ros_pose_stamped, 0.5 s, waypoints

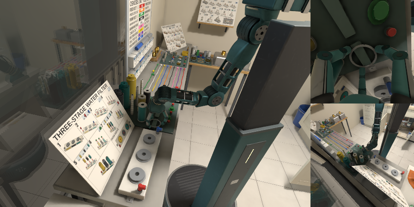R 185 360 15, 0 0 -100, -100 -7 0, 70, tips 0 -40 153, 38 22 152, -40 23 152. Base. Camera -564 664 697, 77 -30 -56, -31 -95 9
pose: {position: {x: 0.1854, y: 0.3598, z: 0.0152}, orientation: {x: 0.730, y: -0.683, z: -0.001, w: 0.000}}
gripper: {position: 0.0704}
thumb: {thumb_x: 0.0000, thumb_y: -0.0402, thumb_z: 0.1526}
index: {index_x: 0.0385, index_y: 0.0222, index_z: 0.1523}
middle: {middle_x: -0.0397, middle_y: 0.0229, middle_z: 0.1522}
base: {forward: 0.0000, left: 0.0000, turn_left: 0.000}

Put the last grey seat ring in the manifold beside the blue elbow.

pose: {position: {x: 0.1854, y: 0.3598, z: 0.0452}, orientation: {x: 0.731, y: -0.682, z: 0.001, w: 0.000}}
gripper: {position: 0.0536}
thumb: {thumb_x: 0.0000, thumb_y: -0.0338, thumb_z: 0.1513}
index: {index_x: 0.0300, index_y: 0.0180, index_z: 0.1510}
middle: {middle_x: -0.0317, middle_y: 0.0189, middle_z: 0.1512}
base: {forward: 0.0003, left: 0.0000, turn_left: 0.000}
